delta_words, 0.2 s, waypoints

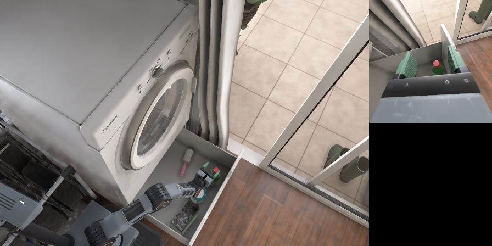R 221 1696 596, 62 27 73, 76 0 -65, 70. Camera 2212, 3 88 47, 100 -4 0

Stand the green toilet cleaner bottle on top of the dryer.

R down 23
